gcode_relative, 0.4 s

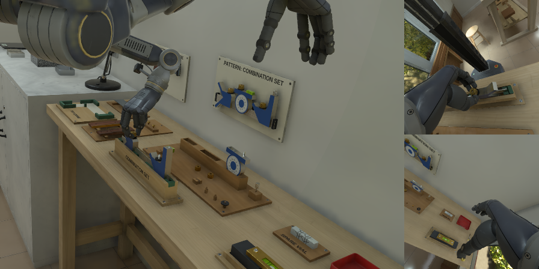R 411 -321 441, 0 0 -100, 100 0 0, 96, tips 15 -12 123, 21 106 124, 4 106 125, -13 107 122, -28 104 102. L 413 224 100, 0 0 -100, 95 31 1, 15, tips 14 -32 124, 24 -62 125, 6 -61 125, -10 -43 56, -22 -41 51. Base. Camera -96 -798 534, 56 75 -34, 82 -56 12

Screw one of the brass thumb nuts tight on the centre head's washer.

T1 G91 G1 X-0.1 Y0.8 Z0.2
T2 G91 G1 X-0.1 Y1.0 Z-0.2 A-0.1 B0.2 C49.7 S14.8
